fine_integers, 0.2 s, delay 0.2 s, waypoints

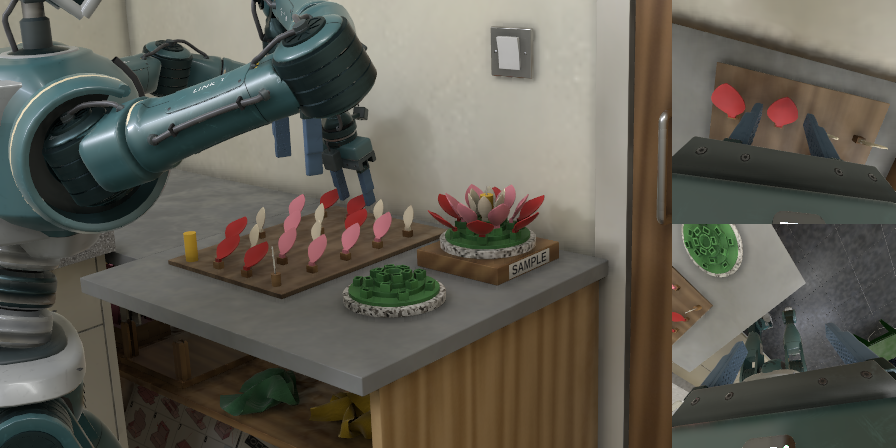R 322 -145 1148, 0 0 -100, 0 -100 0, 110. L 625 423 919, 25 12 -96, 40 -92 -1, 58. Base. Camera -133 -1489 1472, 34 90 -28, 93 -37 -6
32154,-14455,114797,-31400,23,19,11000,62492,42297,91901,-29846,-6226,-4140,5810,0,0,0

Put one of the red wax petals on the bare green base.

32146,-14456,114795,-31405,27,26,11000,62491,42297,90901,-29947,-6116,-4050,3910,2,-2,-1
